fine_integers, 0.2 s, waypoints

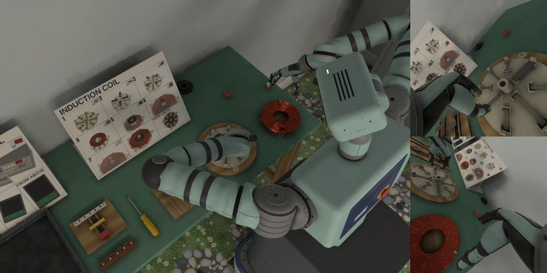R 434 -238 911, 0 0 -100, 82 57 0, 81, tips 13 -10 103, 20 89 104, 5 90 105. L 429 93 823, 0 0 -100, -100 1 0, 15, tips 13 -21 105, 13 -59 105, 6 -37 62. Base. Camera -51 561 1960, 41 -35 -84, -65 -76 0
43402,-23836,91060,-14623,-27785,-33,8060,1266,-1039,10328,1990,8893,10430,536,8960,10529,42869,9325,82327,22092,-22290,44,1455,1291,-2061,10453,1260,-5899,10517,550,-3653,6213,0,0,0

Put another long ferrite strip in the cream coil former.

43390,-23872,91059,-14630,-27790,-10,8060,1258,-1031,10331,1993,8896,10429,489,8962,10529,42598,14721,82246,22127,-22282,-59,1489,1307,-2080,10454,1255,-5885,10516,547,-3662,6235,5,11,-1
